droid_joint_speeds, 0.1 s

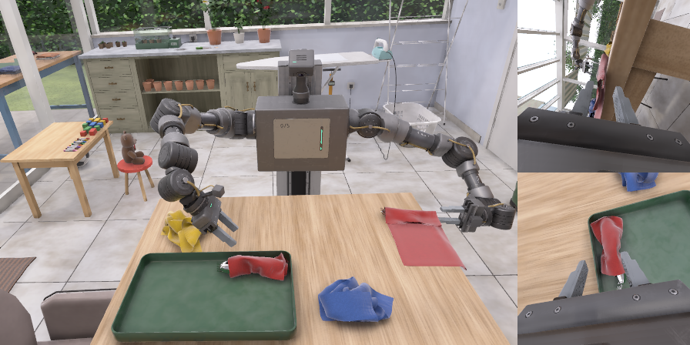R joints 119 29 -131 67 -33 61 64, 655 -212 124, -2 64 -77, 100 3 0, 55. L joints 9 75 -43 75 47 96 -168, 382 477 -3, 7 -99 9, 1 -9 -100, 34. Torso joints 493. Base. Camera 1459 -66 756, -88 -7 -48, -6 100 -4

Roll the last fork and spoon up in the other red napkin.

[0.00, 0.00, 0.00, 0.00, 0.00, 0.00, 0.00, 0.50, 0.56, 0.10, -0.92, 0.22, 0.60, -0.34, 0.27, 0.69, 0.003, 0.000, 0.000, 0.00]
